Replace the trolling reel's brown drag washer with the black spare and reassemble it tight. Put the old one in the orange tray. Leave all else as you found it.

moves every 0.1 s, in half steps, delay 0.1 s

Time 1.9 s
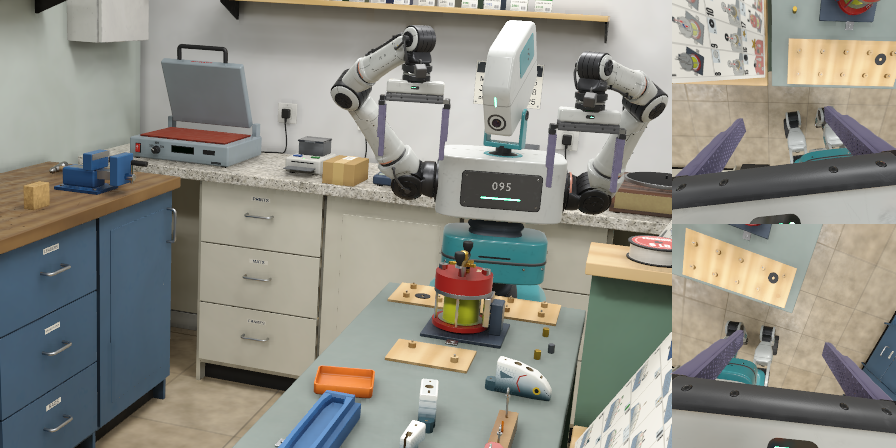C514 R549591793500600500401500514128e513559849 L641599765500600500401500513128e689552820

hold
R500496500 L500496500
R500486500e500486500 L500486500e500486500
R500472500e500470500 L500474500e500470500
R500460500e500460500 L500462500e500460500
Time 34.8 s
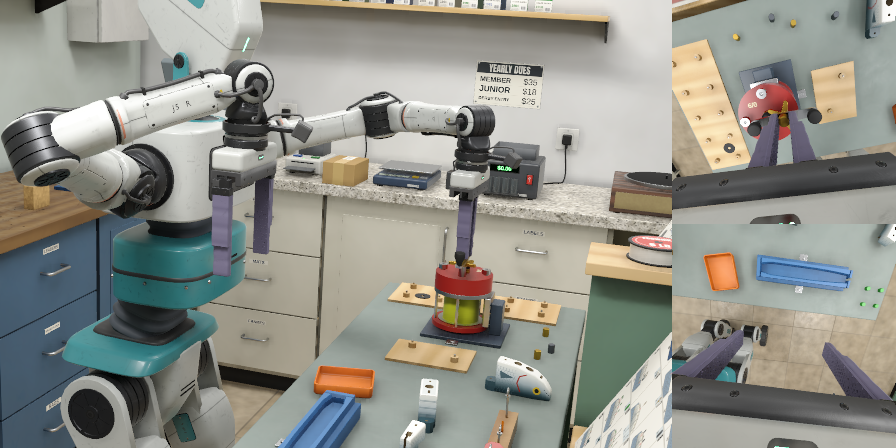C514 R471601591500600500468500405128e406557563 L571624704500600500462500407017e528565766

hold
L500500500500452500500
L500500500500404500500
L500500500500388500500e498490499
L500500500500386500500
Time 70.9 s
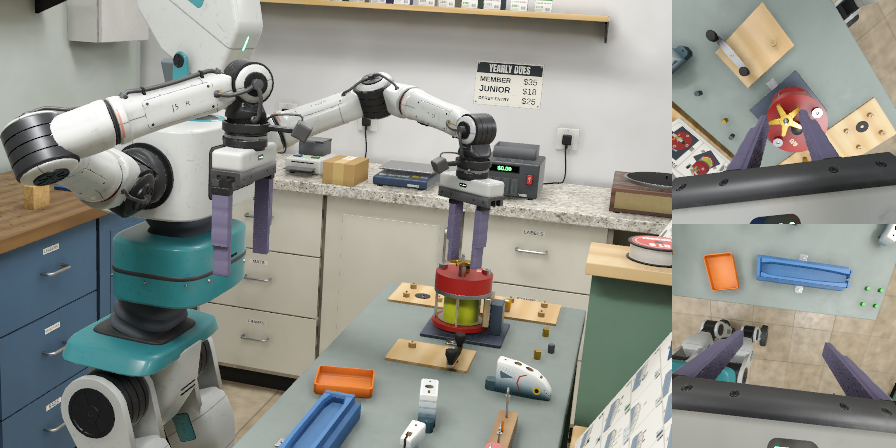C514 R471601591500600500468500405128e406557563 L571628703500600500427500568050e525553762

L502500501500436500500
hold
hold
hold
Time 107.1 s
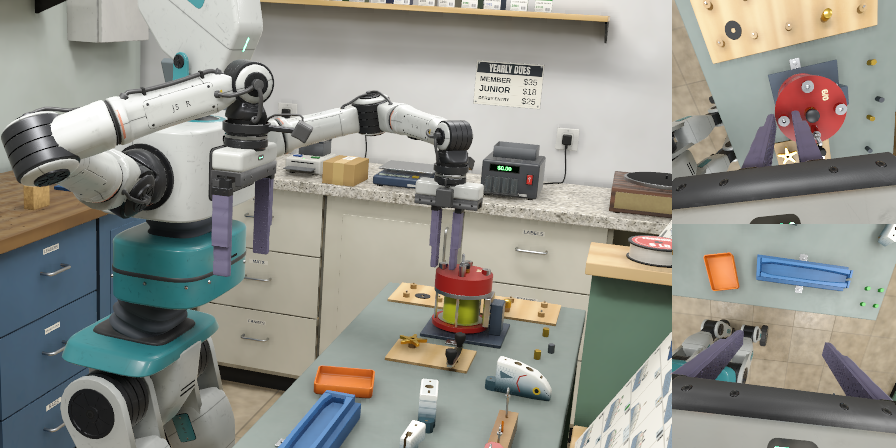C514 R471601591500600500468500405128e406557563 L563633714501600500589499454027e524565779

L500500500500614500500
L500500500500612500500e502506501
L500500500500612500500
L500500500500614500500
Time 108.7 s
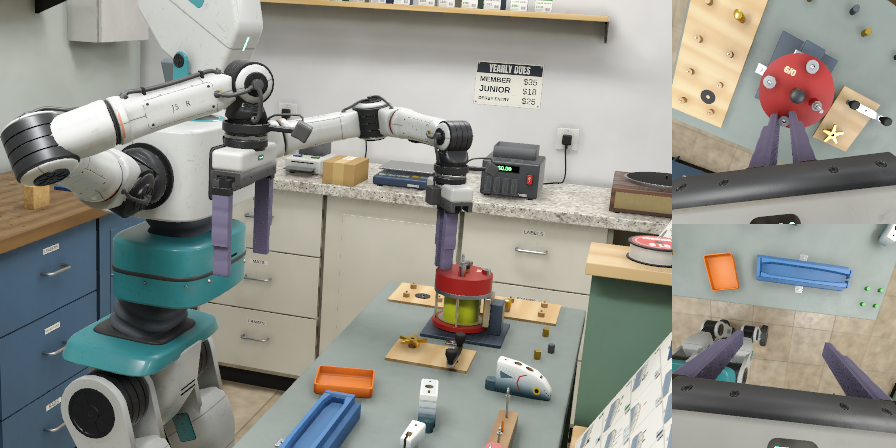C514 R471601591500600500468500405128e406557563 L563633715500600500539500408016e525568780

L500500500500386500500
L500500500500388500500
L500500500500388500500
L500500500500386500500e498488499
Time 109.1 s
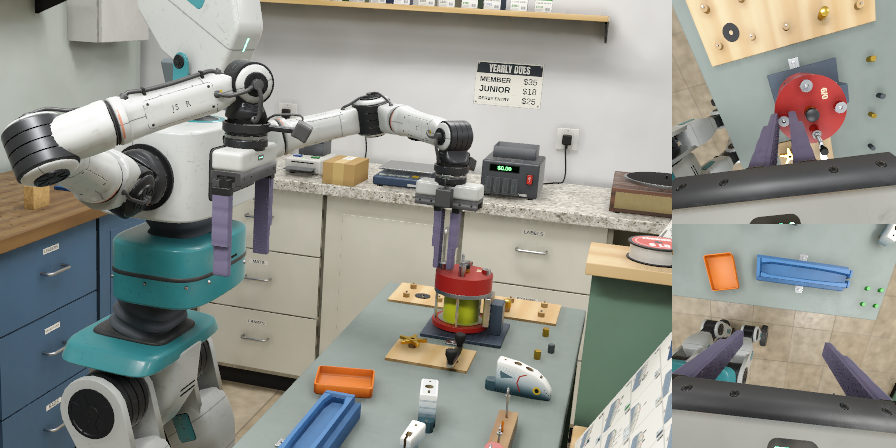C514 R471601591500600500468500405128e406557563 L563633714500600500596500470016e524566779

L500500500500386500500
L500500500500386500500
L500500500500386500500
L500500500500388500500e497486498
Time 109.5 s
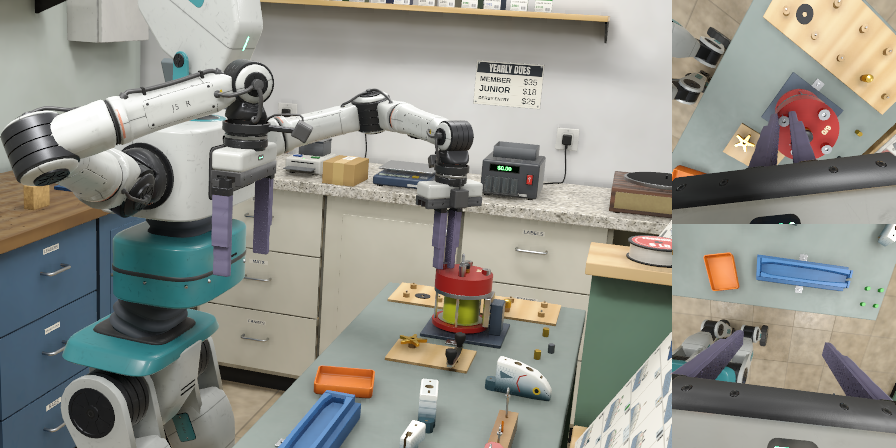C514 R471601591500600500468500405128e406557563 L563633714500600500584500554016e524564779

L500500500500388500500
L500500500500386500500
L500500500500386500500
L498500499500388500500e497486498
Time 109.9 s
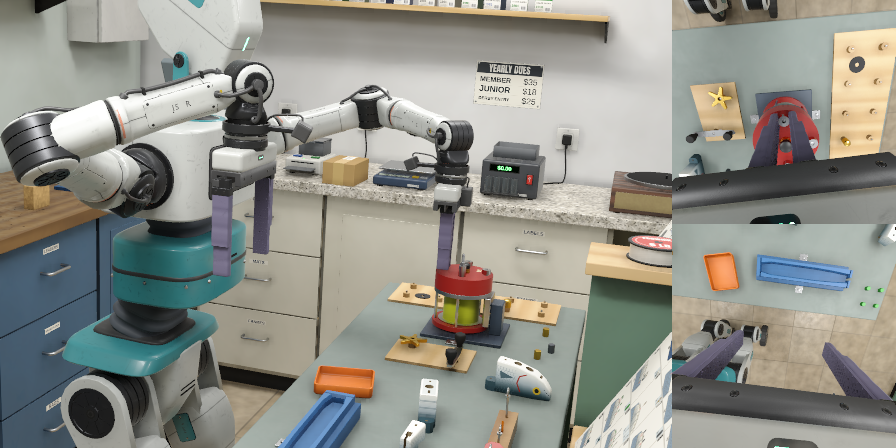C514 R471601591500600500468500405128e406557563 L563633715500600500513500599016e524561779

L498500499500388500500
L498500499500386500500
L498500499500386500500
L498500499500386500500e496484495
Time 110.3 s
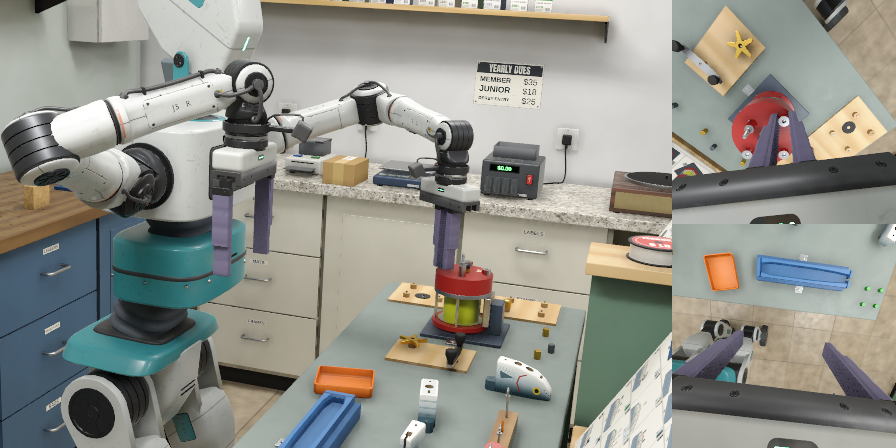C514 R471601591500600500468500405128e406557563 L563633715500600500432500574016e523559778

L498500499500386500500
L500500500500396500510
L500500500500436500500
L500500500500478500500
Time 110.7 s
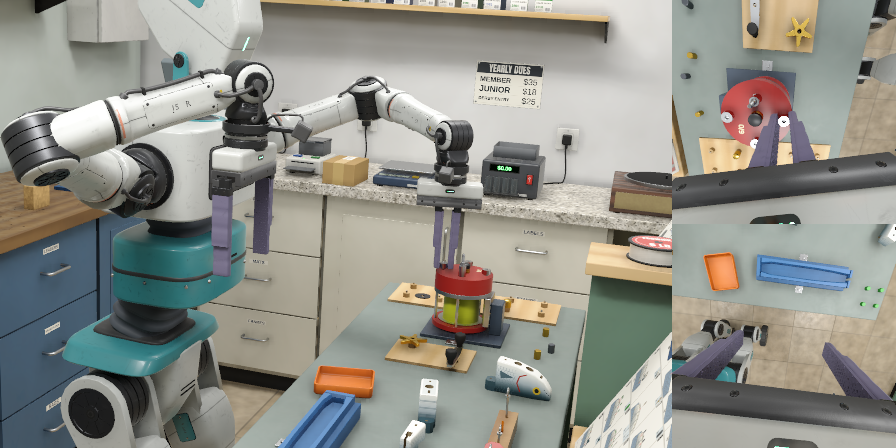C514 R471601591500600500468500405128e406557563 L563633715500600500400500504016e522556777

hold
hold
hold
L500500500500548500500
L500500500500596500500
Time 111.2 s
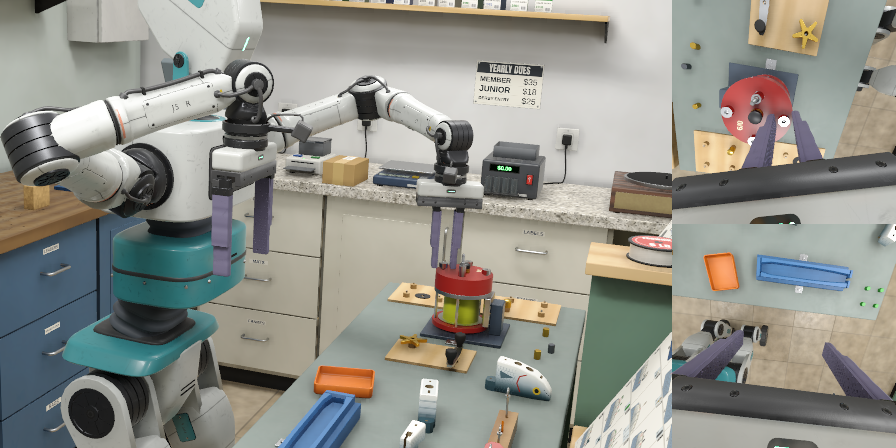C514 R471601591500600500468500405128e406557563 L563633715500600500400500505026e522556777

L500500500500612500500e502508501
L500500500500614500500
L500498500500614500500
L500500500500612500500
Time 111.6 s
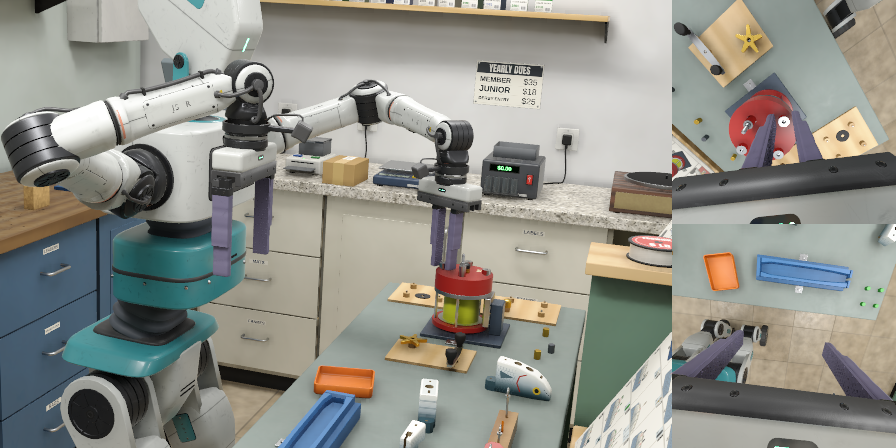C514 R471601591500600500468500405128e406557563 L562633714500600500438500578026e523558778

L501500498500612500500
L500500500500614500500e501506503
L500500500500614500500
L500500500498614499500
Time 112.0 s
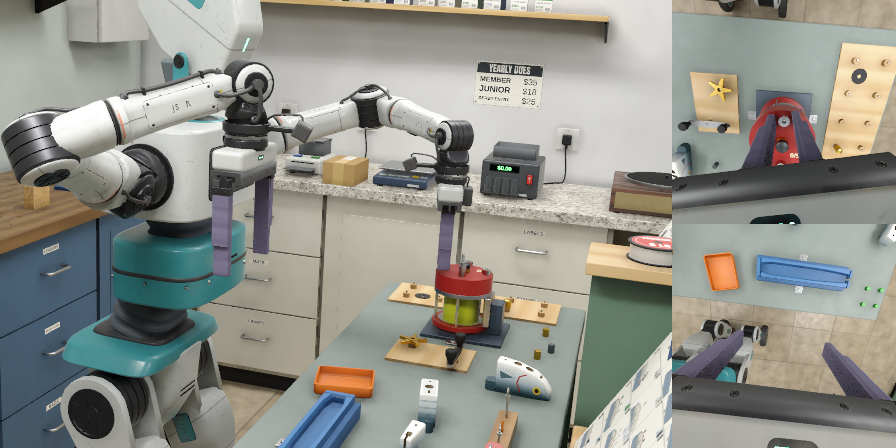C514 R471601591500600500468500405128e406557563 L563633715500600500520500598026e523561778

L500502500500612500500
L500502500500612500500
L500500500500614500500e502504501
L500500500500614500500
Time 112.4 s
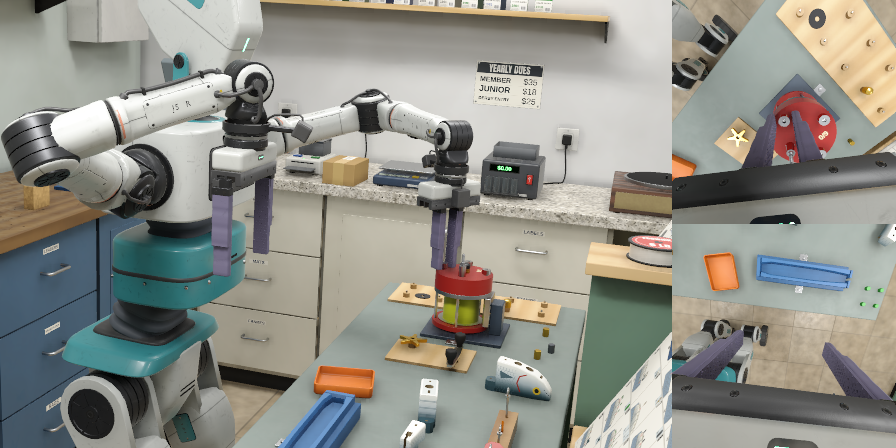C514 R471601591500600500468500405128e406557563 L563633714500600500588500548026e524564779

L500500500500612500500
L500500500500612500500
L500500500500614500500
L500500500500614500500e501504498
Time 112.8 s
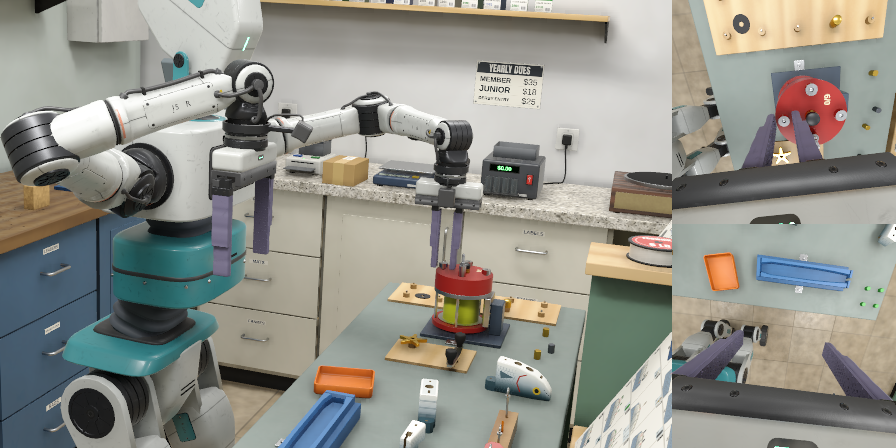C514 R471601591500600500468500405128e406557563 L563633714500600500593500464026e524566779

L500500500502614501500
L500500500502612501500
L500500500500612500500
L500500500500614500500e499506504
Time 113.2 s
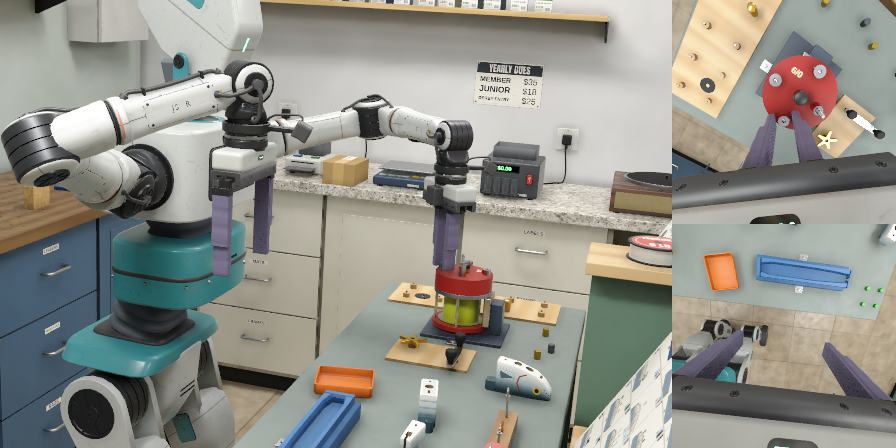C514 R471601591500600500468500405128e406557563 L563633714500600500533500406026e525567779

L500500500500614500500
L500500500500604500482
L500500500500564500500
L500500500500522500500
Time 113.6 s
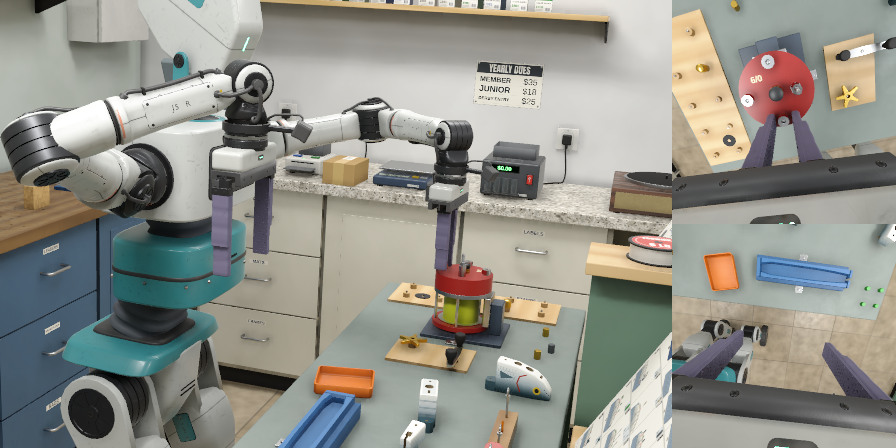C514 R471601591500600500468500405128e406557563 L563633714500600500456500410026e525569780

hold
hold
hold
L500500500500452500500e498490499
L500500500500404500500
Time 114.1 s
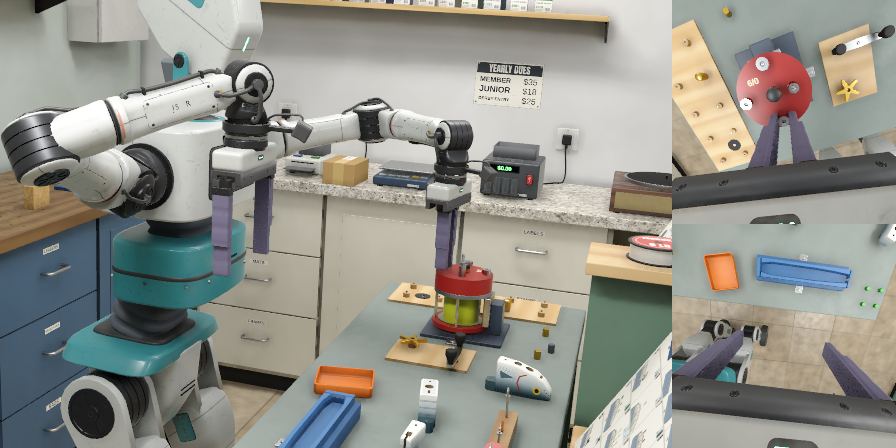C514 R471601591500600500468500405128e406557563 L563633715500600500457500410017e525569780

L500500500500388500500
L500500500500388500500
L500500500500386500500e499490497
L500500500500386500500
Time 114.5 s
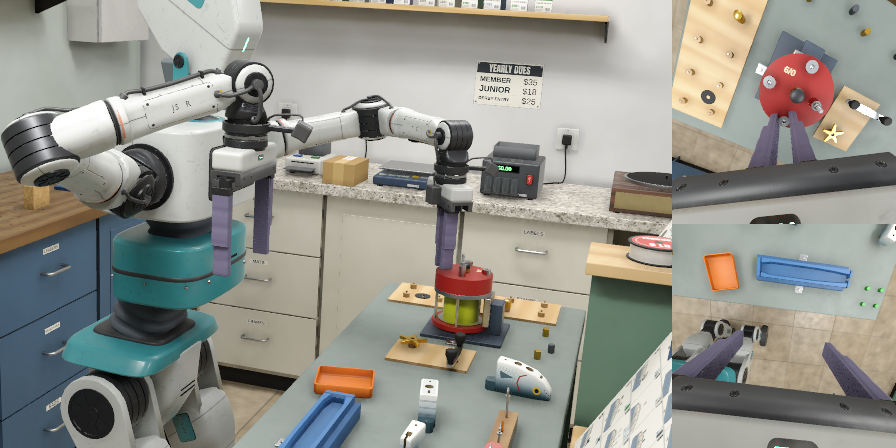C514 R471601591500600500468500405128e406557563 L563633715500600500539500408017e525568780

L500500500500388500500
L500500500500388500500e498490499
L500500500500386500500
L500500500500386500500
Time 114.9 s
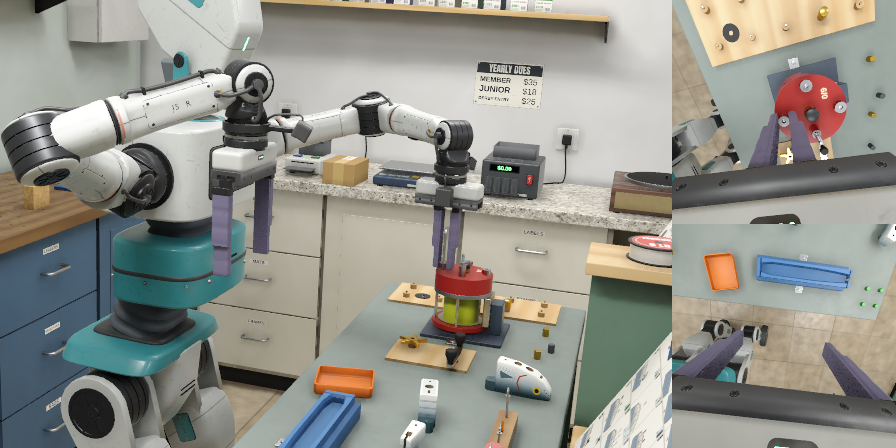C514 R471601591500600500468500405128e406557563 L563633715500600500592500460017e524565779

L500500500500386500500
L500500500500386500500e497488498
L500500500500388500500
L500500500500388500500
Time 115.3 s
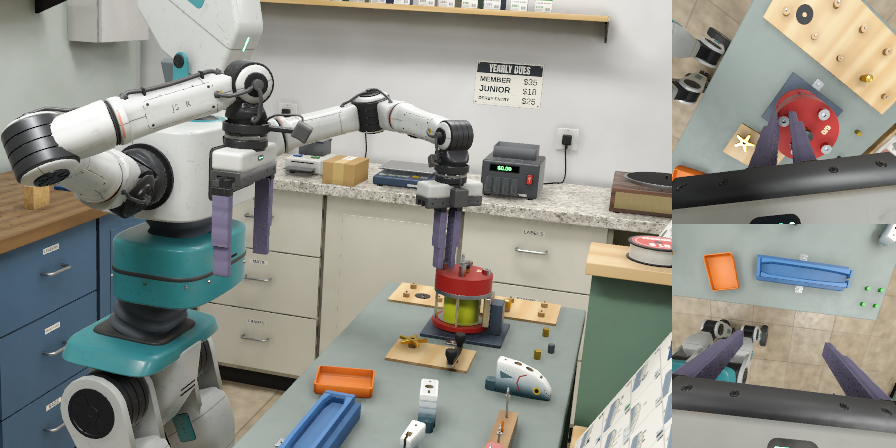C514 R471601591500600500468500405128e406557563 L563633715500600500589500545017e524564779

L500500500500386500500
L500500500500386500500e497484498
L500500500500386500500
L500500500500386500500
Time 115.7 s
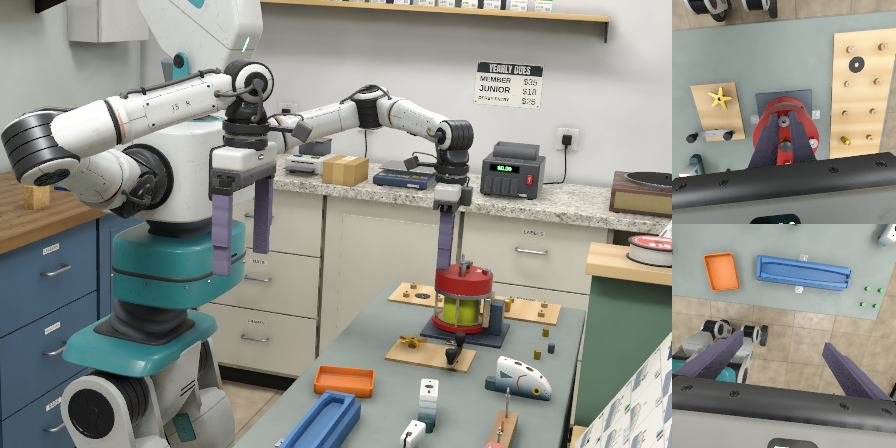C514 R471601591500600500468500405128e406557563 L563633715500600500513500599017e524561778

L500500500500388500500
L500500500500388500500
L500500500500386500500e496484495
L500500500500386500500
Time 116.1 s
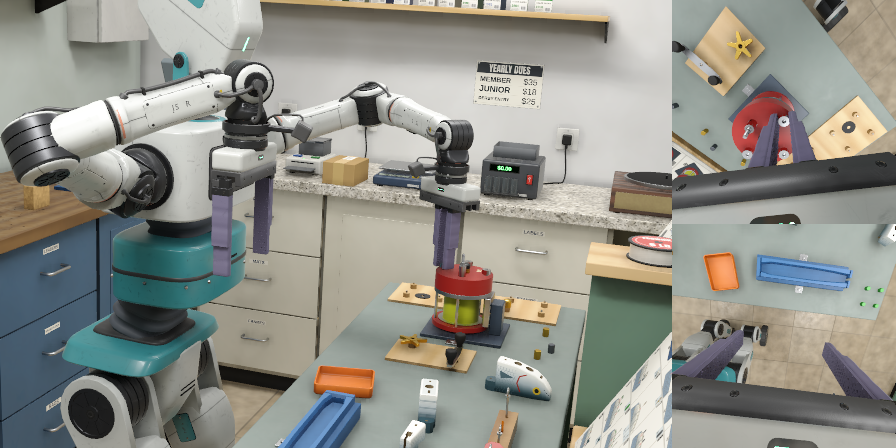C514 R471601591500600500468500405128e406557563 L563633715500600500433500574017e523559778

L500500500500388500500
L500500500500396500510
L500500500500434500500
hold
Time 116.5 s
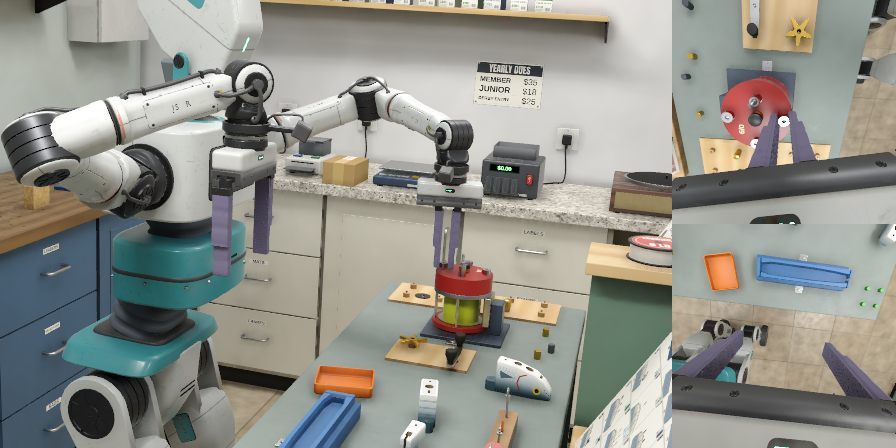C514 R471601591500600500468500405128e406557563 L563633715500600500400500504017e522556777

hold
L500500500500500500500
hold
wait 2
L500500500500548500500
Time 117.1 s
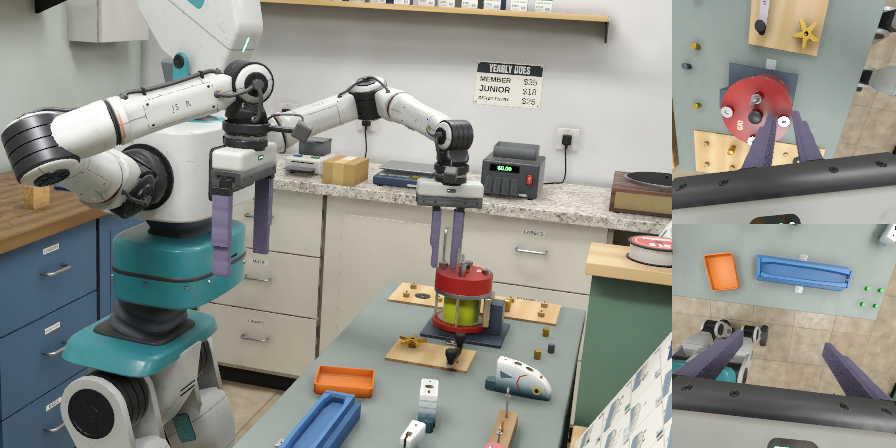C514 R471601591500600500468500405128e406557563 L563633714500600500400500499027e522556777

L500500500500596500500e502506501
L500500500500612500500
L500500500500614500500
L500500500500614500500
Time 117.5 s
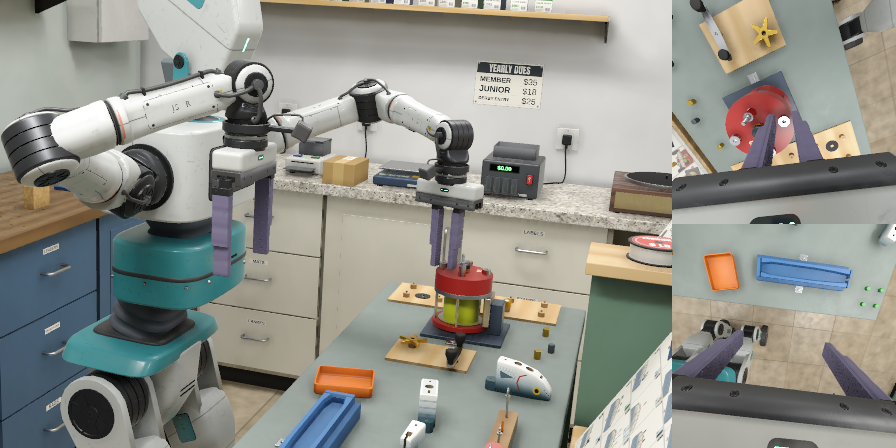C514 R471601591500600500468500405128e406557563 L563633714500600500422500563027e523558778

L500500500500614500500
L500500500500612500500e501504503
L500500500500612500500
L500500500500614500500
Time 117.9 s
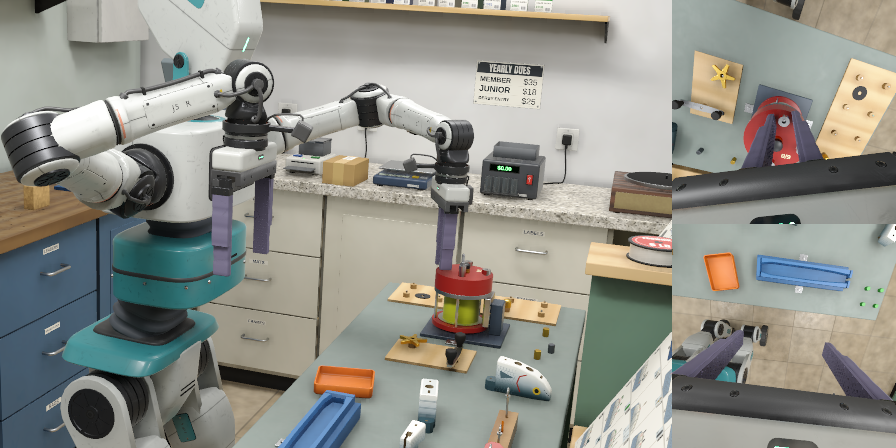C514 R471601591500600500468500405128e406557563 L563633715500600500498500600027e523560778

L500502500500614500500
L500500500500612500500
L500500500500612500500
L500500500499614502500e501506503
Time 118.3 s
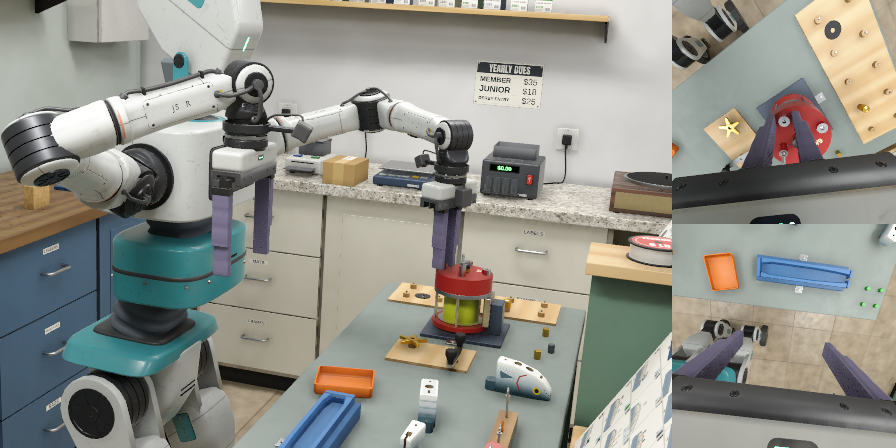C514 R471601591500600500468500405128e406557563 L563633715500600501575499566027e524563779

L500500500499614502500
L500500500500612500500
L500500500500612500500
L500500500500614500500e500502500
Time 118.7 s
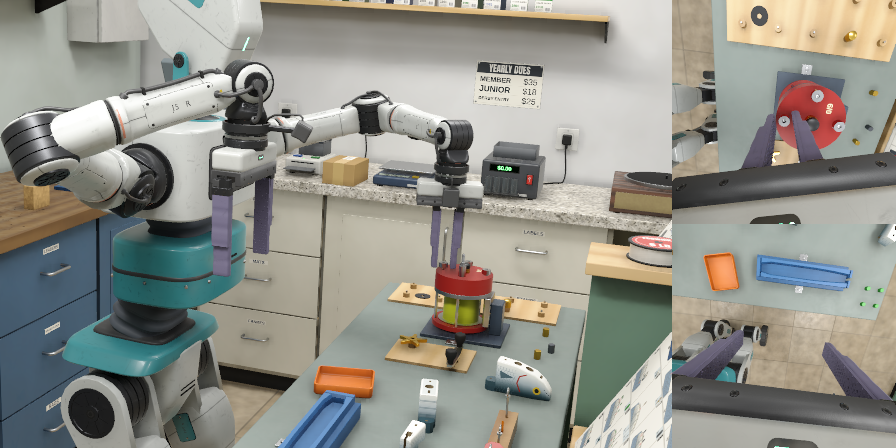C514 R471601591500600500468500405128e406557563 L563633715500600500599500485027e524565779

L500500500500614500500
L500500500500614500500
L500500500500612500500
L500500500500612500500
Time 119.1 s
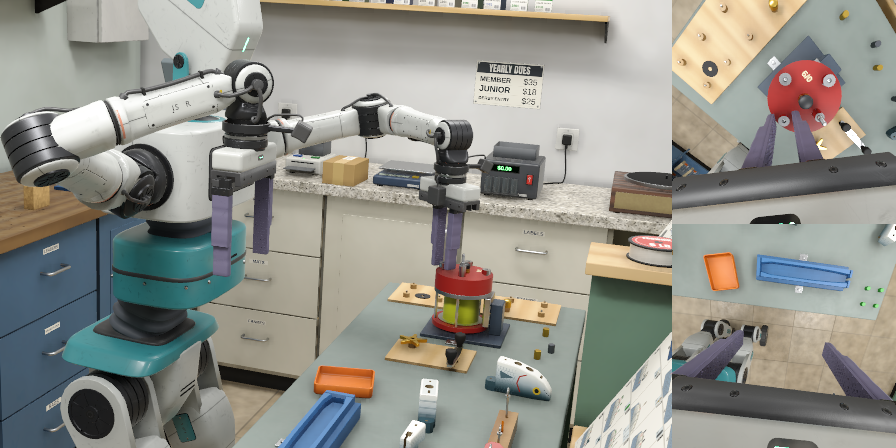C514 R471601591500600500468500405128e406557563 L563633715500600500552500415027e525566779

L500500500500614500500e502502497
L500500500500614500500
L500500500500604500481
L500500500500564500500
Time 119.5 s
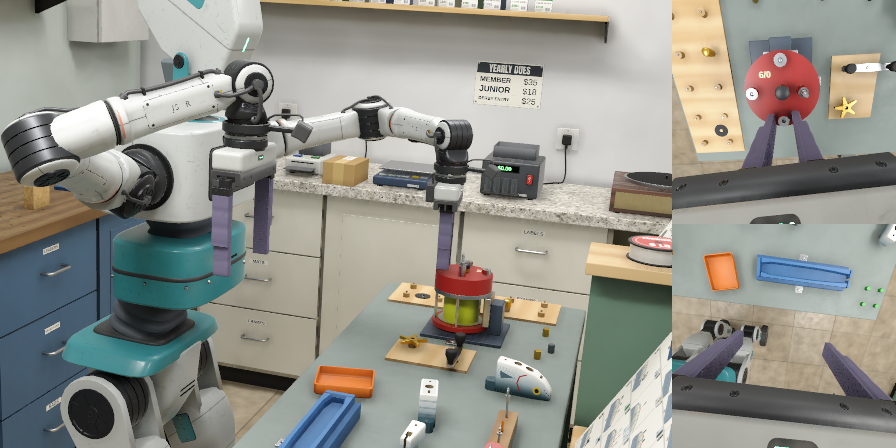C514 R471601591500600500468500405128e406557563 L563633714500600500469500405027e525568780

L500500500502522501500
L500500500
L500502500500500500500
hold
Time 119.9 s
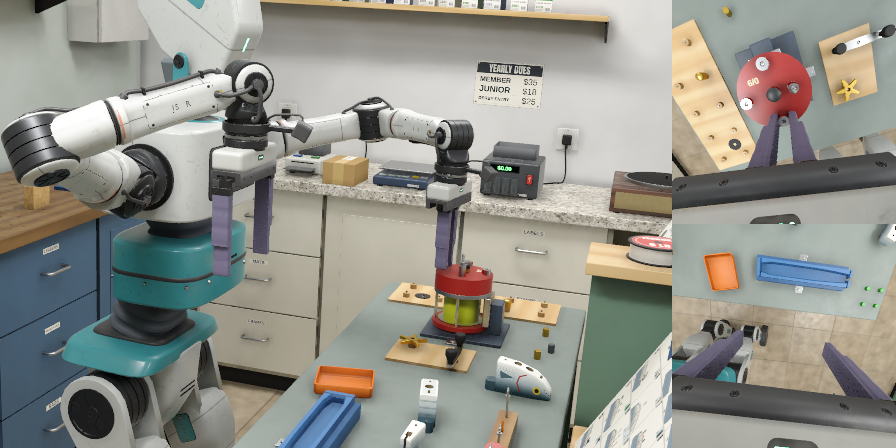C514 R471601591500600500468500405128e406557563 L563633715500600500452500412017e525569779

hold
hold
L500502500500452500500
L500502500500404500500
L500502500500388500500e497488501
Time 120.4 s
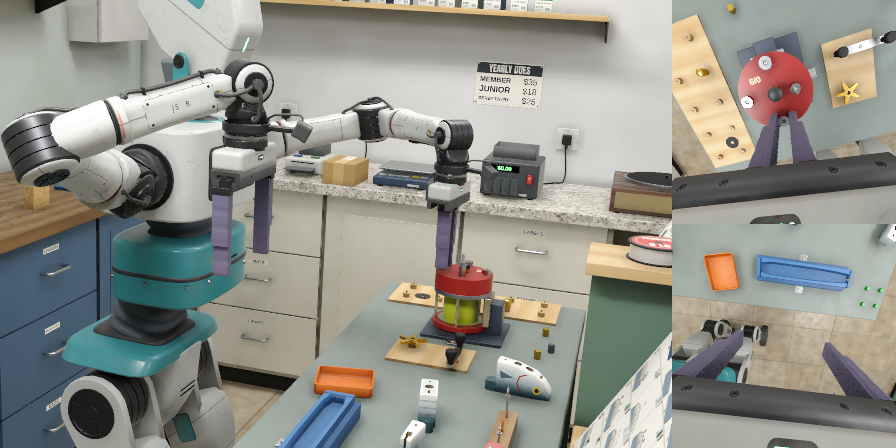C514 R471601591500600500468500405128e406557563 L563633715500600500465500406017e525569779

L500502500500386500500
L500502500500386500500
L500502500500388500500
L500502500500388500500
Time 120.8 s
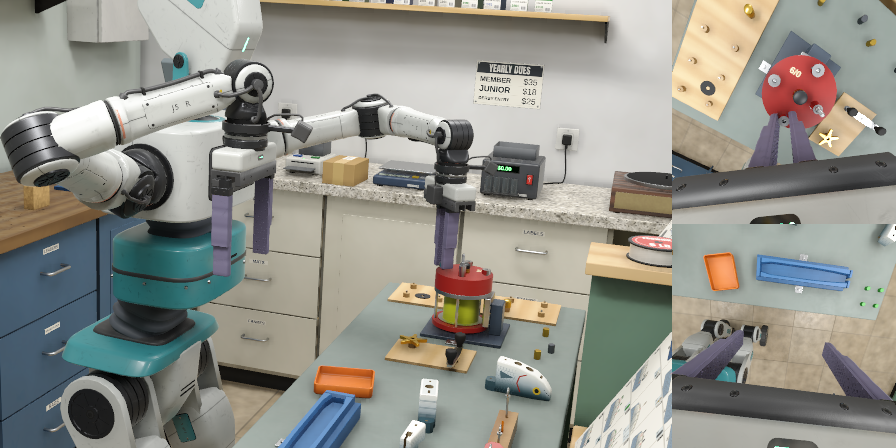C514 R471601591500600500468500405128e406557563 L563633715500600500549500413017e525567779

L500502500500386500500e498488499
L500502500500386500500
L500502500500386500500
L500502500500386500500
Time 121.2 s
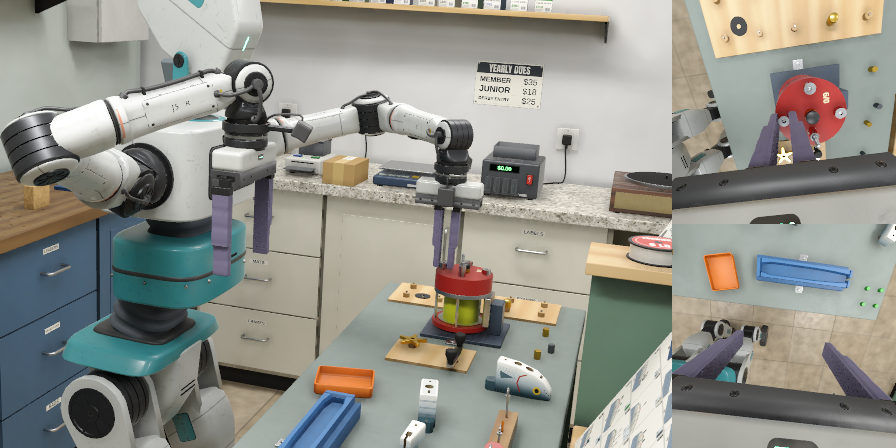C514 R471601591500600500468500405128e406557563 L563633715500600500598500481017e524565779

L500502500500388500500e498488496
L500502500500388500500
L500502500500386500500
L500502500500386500500
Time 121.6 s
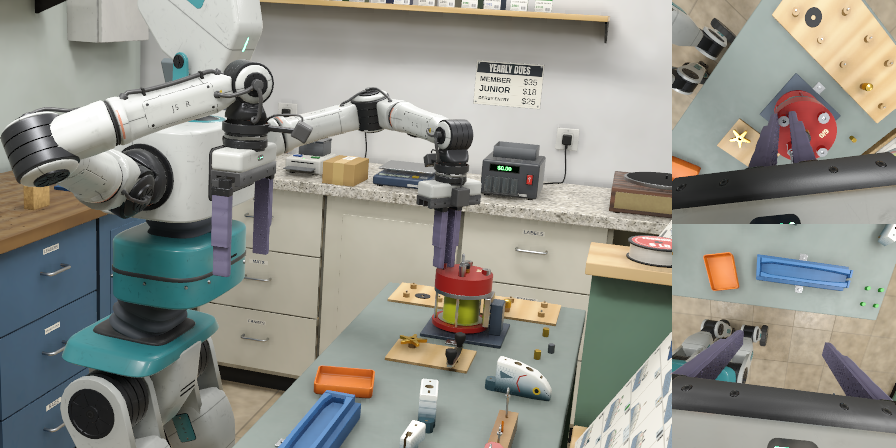C514 R471601591500600500468500405128e406557563 L563633715500600500578500563017e524563779

L500502500500388500500e498486496
L500502500500388500500
L500502500500386500500
L500502500500386500500
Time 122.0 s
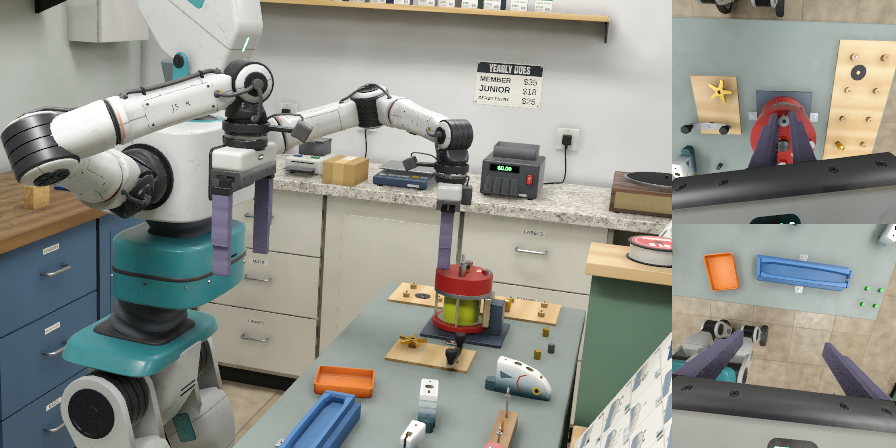C514 R471601591500600500468500405128e406557563 L563633715500600500502500600017e523560778

L500500500500386500500
L500500500500386500500e496484495
L500498500500388500500
L500496500500388500500
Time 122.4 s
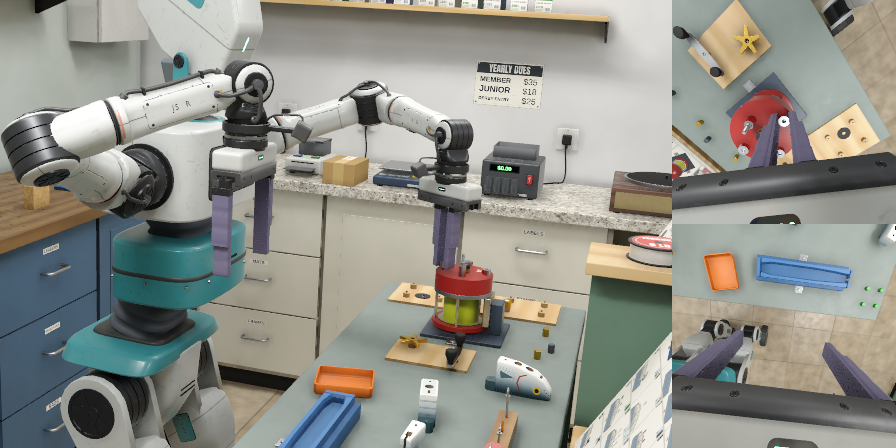C514 R471601591500600500468500405128e406557563 L563633715500600500425500566017e523558778

L498496499500394500500
L500498500500434500500
hold
hold
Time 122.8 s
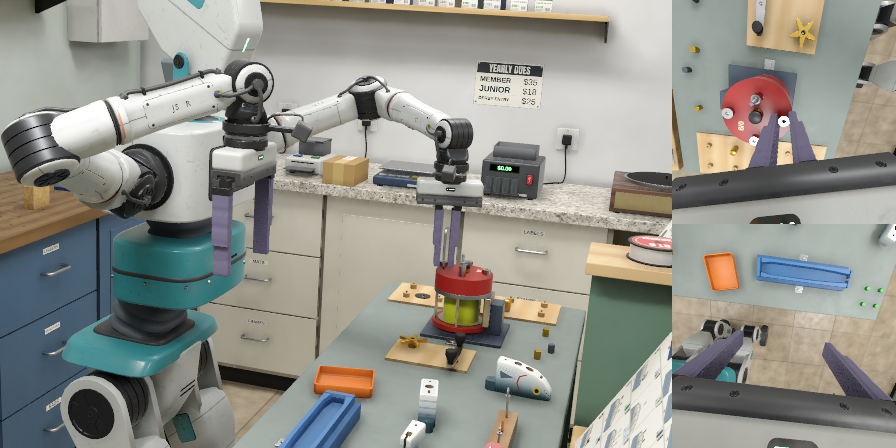C514 R471601591500600500468500405128e406557563 L563632715500600500400500501017e522556777

L500500500500500500500
hold
L500498500
L500486500
L500476500
L501472503500502500500
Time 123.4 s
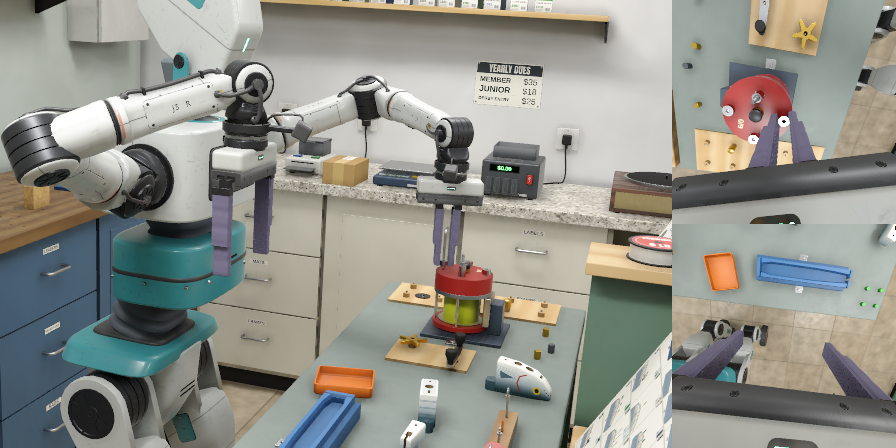C514 R471601591500600500468500405128e406557563 L563631715500600500400500499017e522555777

L504474508500506500500
L513482523500518500500
L522490539500534500500
L528500552500556500500e493510524
